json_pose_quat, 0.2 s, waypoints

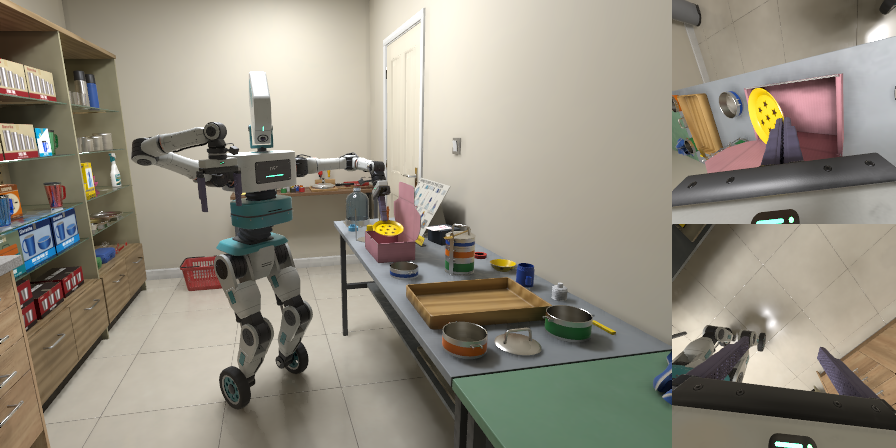R 325 -392 312, 0 0 -100, 0 -100 0, 128. L 517 326 157, 38 -31 -87, -68 55 -49, 2. Base. Camera 1600 -1192 558, -66 72 -22, 74 67 -3
{"right": {"position": [0.325, -0.392, 0.312], "rotation": [0.000, 1.000, 0.000, 0.000], "gripper": 0.128}, "left": {"position": [0.517, 0.326, 0.157], "rotation": [0.108, -0.417, 0.874, -0.227], "gripper": 0.002}, "base": [0.000, 0.000, 0.000]}

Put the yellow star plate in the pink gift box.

{"left": {"position": [0.523, 0.335, 0.133], "rotation": [0.108, -0.417, 0.873, -0.227], "gripper": 0.000}}
